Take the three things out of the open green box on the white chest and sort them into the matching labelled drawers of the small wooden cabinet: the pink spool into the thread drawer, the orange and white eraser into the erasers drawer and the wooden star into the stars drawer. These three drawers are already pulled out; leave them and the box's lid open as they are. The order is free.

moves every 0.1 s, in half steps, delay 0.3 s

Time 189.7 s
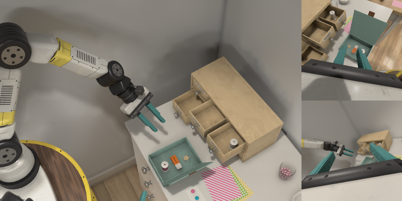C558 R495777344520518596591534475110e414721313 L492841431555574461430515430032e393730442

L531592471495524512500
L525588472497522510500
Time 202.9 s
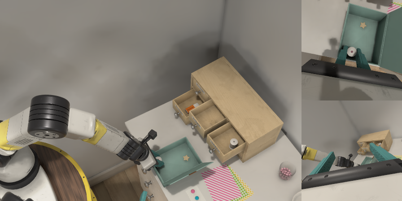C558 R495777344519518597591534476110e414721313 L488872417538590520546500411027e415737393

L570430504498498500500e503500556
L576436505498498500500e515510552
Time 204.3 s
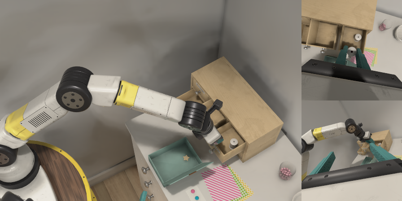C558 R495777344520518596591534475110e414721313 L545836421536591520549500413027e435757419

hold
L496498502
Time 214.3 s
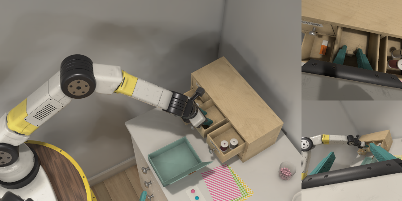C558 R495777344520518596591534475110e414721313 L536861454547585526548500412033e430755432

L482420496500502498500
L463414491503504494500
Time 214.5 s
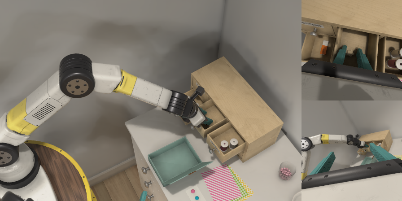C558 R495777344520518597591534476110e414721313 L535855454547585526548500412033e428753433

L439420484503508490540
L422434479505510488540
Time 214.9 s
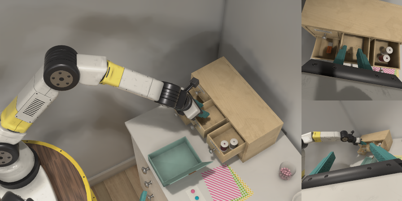C558 R495777344519517597591534476110e414721313 L528840451551582525545500411033e416740432

L415456482503508490540
L433460484503506492538e432462472
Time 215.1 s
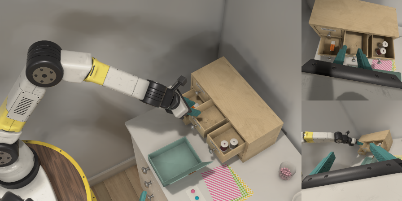C558 R495777343519517597591534476110e414721313 L518834449556579525541500409033e406732428

L453468490502504496500
L474482494
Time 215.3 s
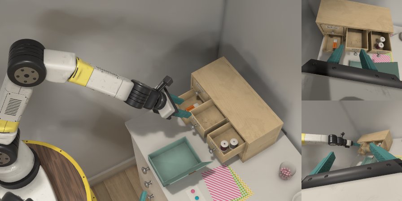C558 R495777344519517597591534476110e414721313 L509829447560576524538500408072e396726424

L490494501
hold
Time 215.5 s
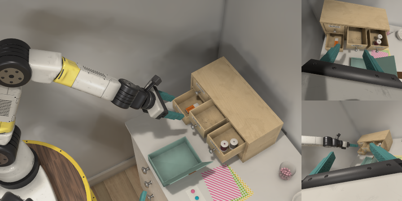C558 R495777344519517597591534476110e414721313 L504825445562574524536500407073e390723422

hold
hold
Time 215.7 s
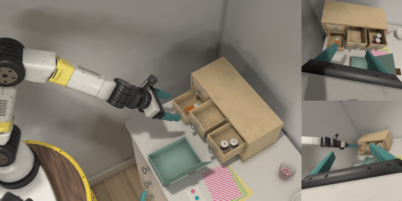C558 R495777344519518597591534476110e414721313 L503824445562574524536500407090e389722422

hold
hold
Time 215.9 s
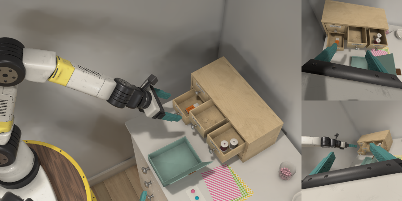C558 R495777344520518597591534476110e414721313 L503824445562575524536500407090e389722422

hold
hold
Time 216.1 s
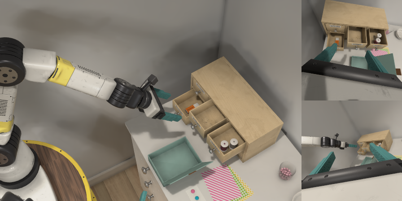C558 R495777344520518596591534475110e414721313 L503824445562575524536500407090e389722422

hold
hold
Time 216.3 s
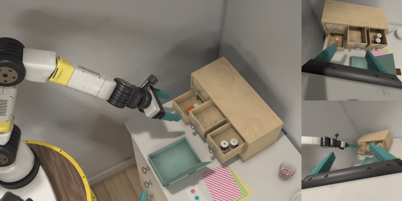C558 R495777344520518596591534475110e414721313 L503824445562575524536500407090e389722422

hold
hold
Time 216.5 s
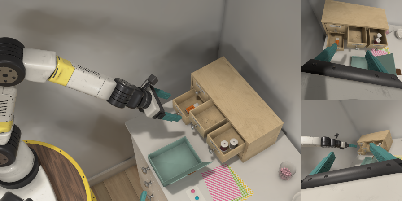C558 R495777344520518596591534475110e414721313 L503824445562575524536500407090e389722422

done
